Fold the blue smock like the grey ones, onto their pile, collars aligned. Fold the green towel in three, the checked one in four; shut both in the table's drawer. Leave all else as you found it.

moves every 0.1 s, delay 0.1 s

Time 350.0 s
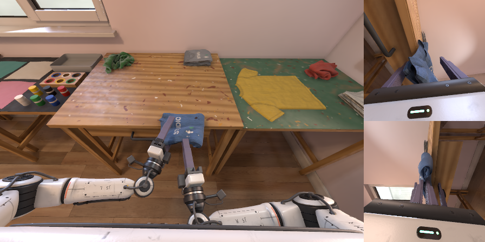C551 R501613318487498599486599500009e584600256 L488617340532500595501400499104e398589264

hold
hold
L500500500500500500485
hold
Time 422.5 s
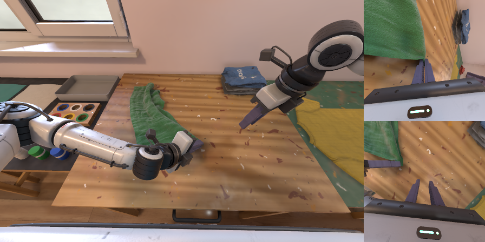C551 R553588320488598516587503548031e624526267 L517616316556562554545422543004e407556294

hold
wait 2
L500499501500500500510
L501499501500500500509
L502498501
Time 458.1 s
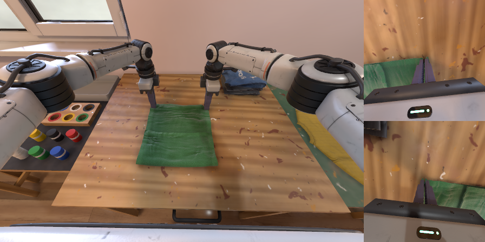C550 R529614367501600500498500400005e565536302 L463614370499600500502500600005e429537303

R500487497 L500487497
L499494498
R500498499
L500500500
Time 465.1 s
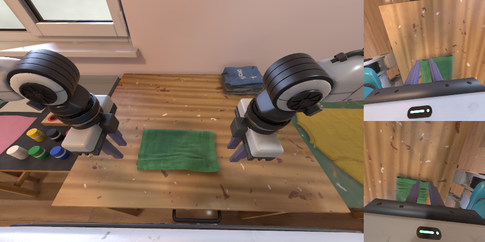C551 R538593295500600508498508400030e612516279 L450593298501600508501492600029e377522273

R505495503 L496496504
hold
hold
L500500500
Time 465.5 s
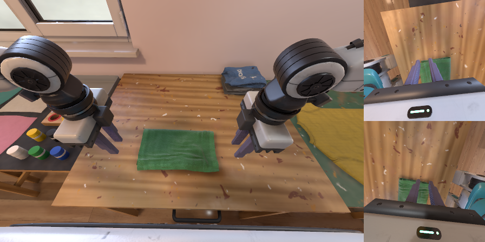C551 R540590297499600507498507400030e614516277 L448590299500600507501493600029e376522271

L501500500500500500508
L503503502
L507507505499500500522
L511512509
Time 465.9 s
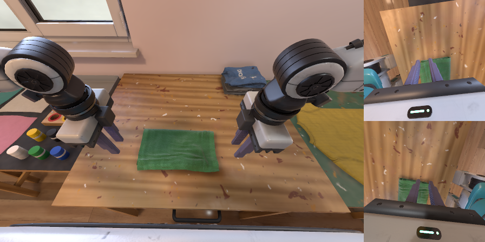C550 R540590297500600507498507400030e614516277 L449592300500600506501494600029e378522273

L515515511499500500538
L517517512499500500500e517501519
L518517513499500500514
L519518513499500500500
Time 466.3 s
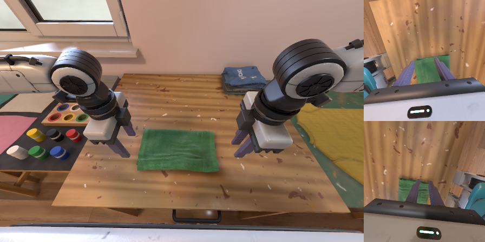C551 R540590297500600507498507400030e614516277 L455598305500600504501496600077e383523279

L519519512499501500510
L519519510498501500500
L519519508498500500505
L517520507
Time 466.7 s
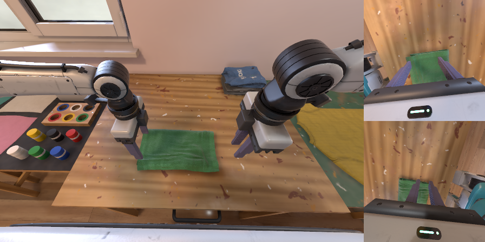C550 R540590297500600507498507400030e614516277 L464606310499600501502499600096e392526288

L513519504499500499500
L507516502
L503513501
L501507500
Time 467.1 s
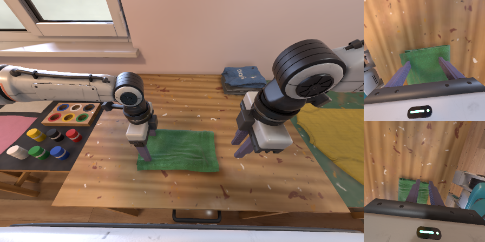C551 R540590297500600507498507400030e614516277 L468614311500600500502500600096e397531292

hold
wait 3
L500500500
L500501500
hold
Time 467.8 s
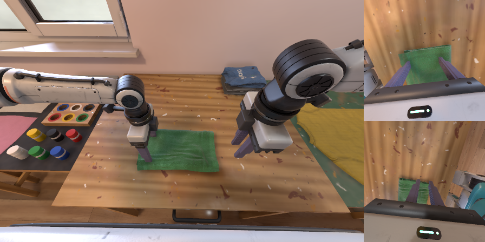C550 R540590297500600507498507400030e614516277 L469615311500600500502500600096e398532292

L500501500
L500501500
L500501500
L499501500
L495501500
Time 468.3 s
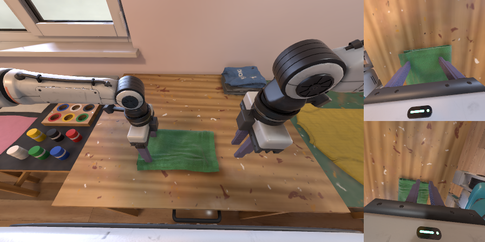C550 R540590297500600507498507400030e614516277 L469616311500600500502500600096e398532292

L491501500
L487501500
L483501500
L480501500
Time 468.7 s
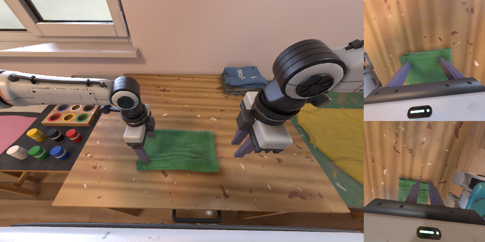C550 R540590297500600507498507400030e614516277 L465616311500600500502500600096e395532290

L477501500
L474501501
L472501501
L471502501
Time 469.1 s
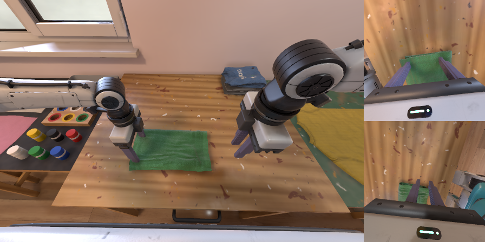C550 R540590297500600507498507400030e614516277 L455616312500600500502500600096e387532284

L471502501
L472503500
L472502500
L471502501
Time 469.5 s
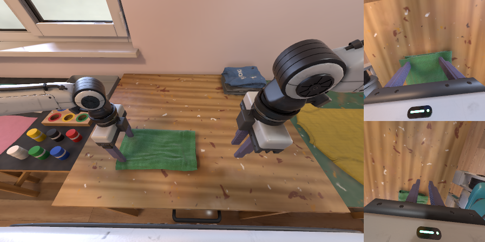C550 R540590297500600507498507400030e614516277 L443617312500600500502500600096e378533276

L471502501
L471502500
L472502500
L474502501
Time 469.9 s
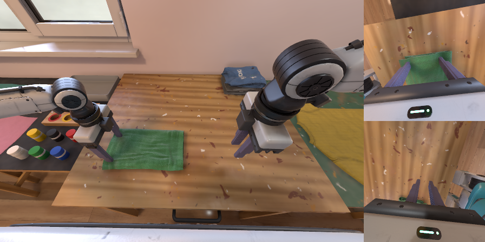C550 R540590297500600507498507400030e614516277 L431617312501600500502500600096e372534267

L478502501
L481502500
L485502500
L489502500
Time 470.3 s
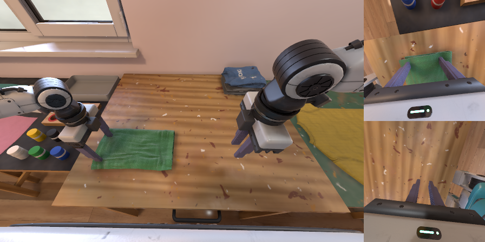C550 R540590297500600507498507400030e614516277 L421617312501600500502500600096e368534260

L493502500
hold
hold
hold
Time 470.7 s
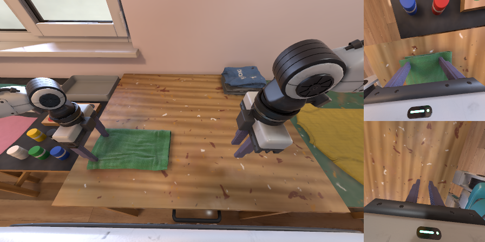C550 R540590297500600507498507400030e614516277 L418617312500600500502500600096e367534258

R500499503 L499498500500500501497
R500497506 L499492500
R500495509 L500485500499500500496
R501493510 L501478501500500500490
R502492512500498499500 L503474502501502500500
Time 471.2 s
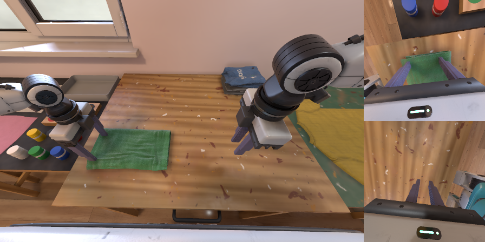C551 R540589299500600507498507400030e614516277 L418614312500600500502500600096e367533258

R502493513501494499504 L505473502501506500491
R502495514502489499500 L507474503502511501500
R503496514502486498506 L510477504503514501491
R503496513502485498500 L511478504504515501500
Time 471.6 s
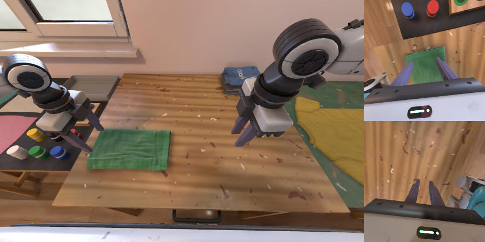C551 R541586305500600508507508401034e613515277 L419602313499600502511498599077e367531258

R502496512502485498500 L510478505504515501491
R503496512502485498500e499498500 L511477505504515501500
R503497512502486498504e500497499 L511478505504514501494e503490505
R502497511502487499500e500498499 L509481504503513501500
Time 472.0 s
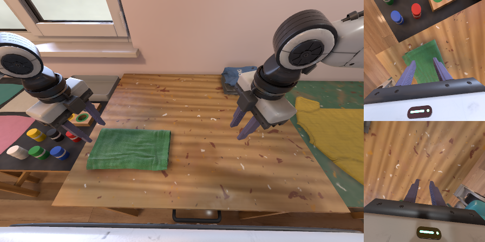C550 R542584310501599511530510405036e612515278 L424592315499600509533492594059e368528260

R502497509502489499500 L508484503502511501497
R502498508502492499500 L506488502502508500500
R501499505501494499500 L505491502502506500500
R500499502 L502495501
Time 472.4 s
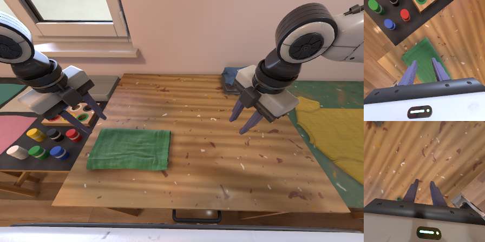C551 R543583315501599514547512412040e612515278 L428584317500599513550489586050e369525261

hold
hold
R500500500
B497500505
B494500514
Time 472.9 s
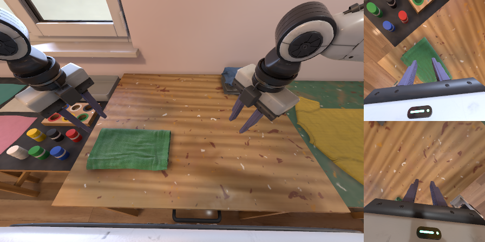C550 R543583315501599514548512413040e612515278 L428583317500599514551488585050e370525261

B490500524
B485500534
R499500500 L499500499 B481499543
B478499552
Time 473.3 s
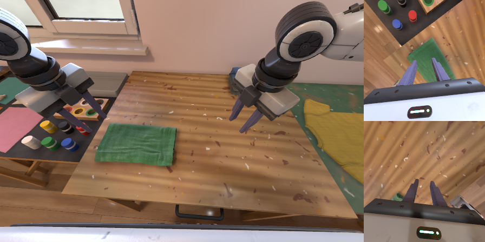C551 R543583315501599514548512413040e612515277 L428584317500599514551488585050e370524261

B475498559
R500500500500499500500 B473498565
B471498570
R500500500 B469498574
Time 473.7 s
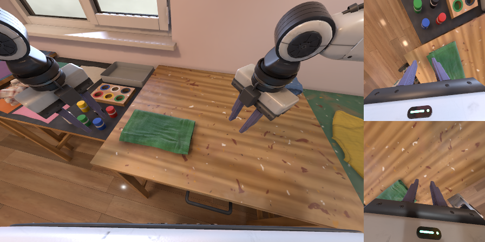C551 R543583315501599514549511413040e612515278 L428584317500599514551488585050e369525261

R499500500 B467498577
L500500499 B466498579
B466498580
B467497579
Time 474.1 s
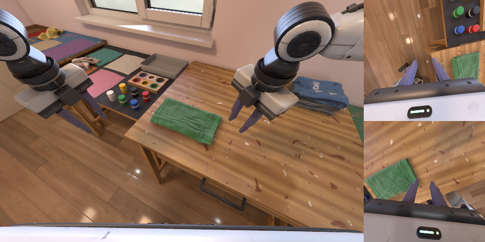C551 R543583315501599514549511414040e612515278 L428584317500599514551488585050e369525261

B468497576
B470498572
B472498567
B474498562
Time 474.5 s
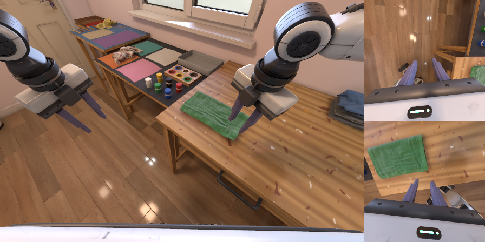C550 R543583315501599514549511414040e612515278 L428584317500599514551488585050e369525261

B477499555
R501500500 B480499547
L500500501 B484500538
L501500501 B488500529
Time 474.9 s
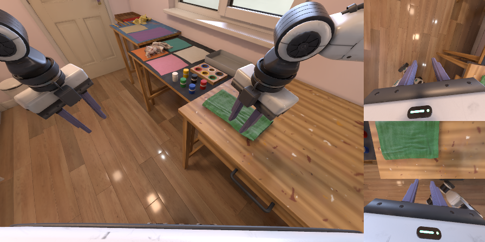C550 R543583315501599514549511414040e612515278 L428584317500599514551488585050e369525261

R501500500 B492500519
B496500509
L501500501 B501500506
R501501500500501500500 B507500514
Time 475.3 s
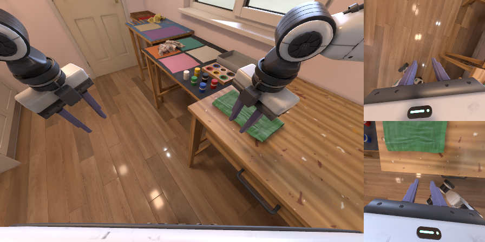C550 R543583315501599514549512414040e612515278 L428584317500599514551488585050e369525261

R500501501 B512500528
R499500501500500500500 L499501500 B517501541
R498500501 B521501552
L499500500 B524501561
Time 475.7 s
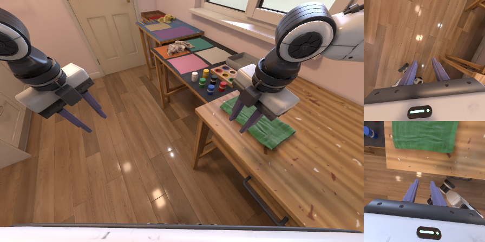C550 R543583315501599514548512413040e612515278 L428584317500599514551488585050e369525261

L499500500 B527502568
B529502573
R499500500 B530502574
B530502573
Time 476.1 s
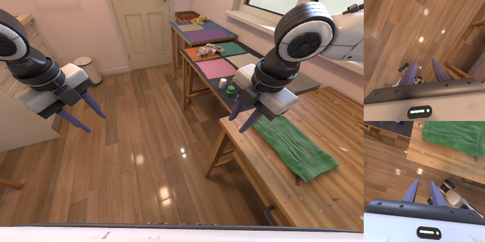C550 R543583315501599514548512413040e612515278 L428584317500599514551488585050e369525261

B528502570
B526502565
B522501556
B518501546
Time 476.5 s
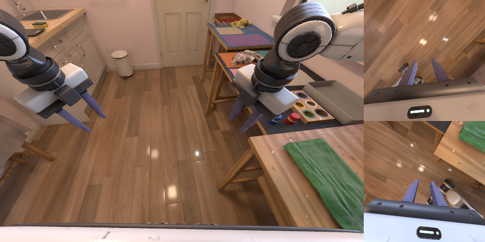C551 R543583315501599514548512413040e612515278 L428584317500599514551488585050e369525261

B514500534
R501499499 L501500500 B509500522
B504500509
R501500499 L501499500 B504500501
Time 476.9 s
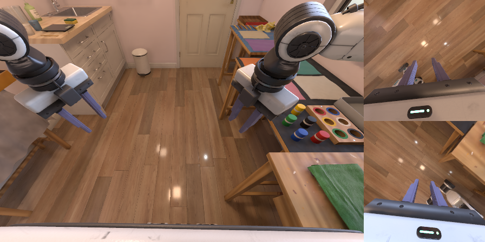C551 R543583315501599514548511413040e612515278 L428584317500599514551488585050e370525261

R501500499 B510500499
B520500500
B528500500
B536500500
